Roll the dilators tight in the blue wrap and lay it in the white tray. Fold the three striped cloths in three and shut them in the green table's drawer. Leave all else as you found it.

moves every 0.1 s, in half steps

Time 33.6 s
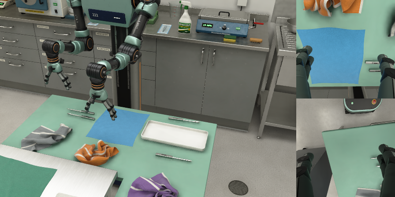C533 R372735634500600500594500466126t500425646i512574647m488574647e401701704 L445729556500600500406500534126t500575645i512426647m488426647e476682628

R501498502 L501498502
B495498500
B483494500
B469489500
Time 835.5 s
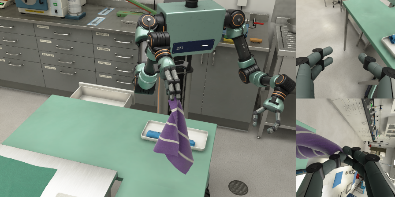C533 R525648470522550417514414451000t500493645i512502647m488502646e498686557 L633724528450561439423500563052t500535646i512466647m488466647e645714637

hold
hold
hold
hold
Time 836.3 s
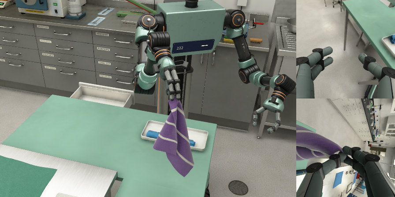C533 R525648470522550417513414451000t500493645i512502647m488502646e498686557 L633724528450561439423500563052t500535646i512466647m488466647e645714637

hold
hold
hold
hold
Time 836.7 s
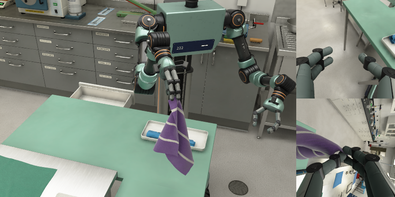C533 R525648470522550417513414451000t500493645i512502647m488502646e498686557 L633724528450561439423500563052t500535646i512466647m488466647e645714637

hold
hold
hold
hold
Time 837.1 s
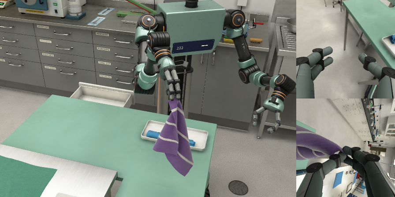C533 R525648470522550417513414451000t500493645i512502647m488502646e498686557 L633724528450561439423500563052t500535646i512466647m488466647e645714637

hold
hold
hold
hold
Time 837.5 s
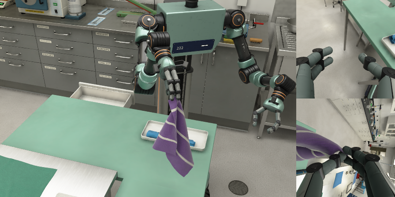C533 R525648470522550417513414451000t500493645i512502647m488502646e498686557 L633724528450561439423500563052t500535646i512466647m488466647e645714637

hold
hold
hold
hold
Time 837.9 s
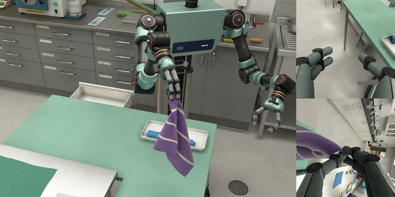C533 R525648470522550417513414451000t500493645i512502647m488502646e498686557 L633724528450561439423500563052t500535646i512466647m488466647e645714637

hold
hold
hold
hold
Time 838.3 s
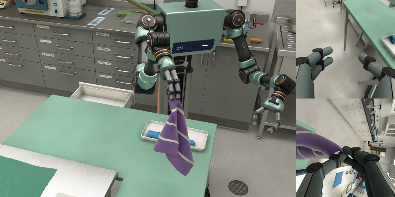C533 R525648470522550417513414451000t500493645i512502647m488502646e498686557 L633724528450561439423500563052t500535646i512466647m488466647e645714637

hold
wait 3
B496500498
B485498492
B471497485
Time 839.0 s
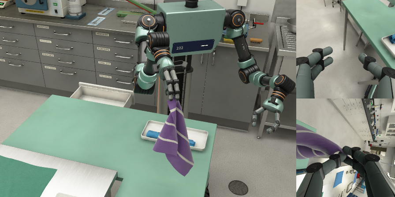C533 R523649471522551417513414451000t500493645i512502647m488502646e496686560 L632725528449562440423499564052t500535646i512466647m488466647e644714638

B458496478
B448496473
B440495469
B437495467
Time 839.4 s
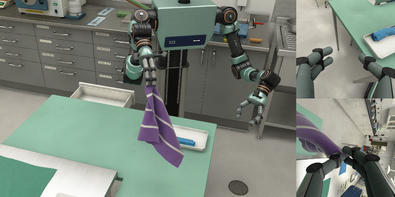C533 R502647495515550415509414451000t500493645i512502647m488502646e482687584 L614724544445561443428500570052t500535646i512466647m488466647e636714652

B436495466
B439495468
B444495470
B455496475
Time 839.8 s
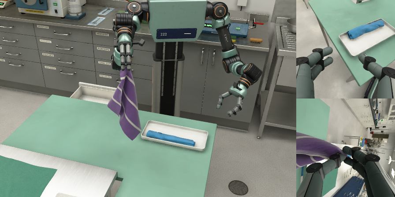C533 R478647525507550414504413450000t500493645i512502647m488502646e467686615 L595724563440561449435500576052t500535646i512466647m488466647e626714667

B464497480
B477498488
B490499495
B495495495
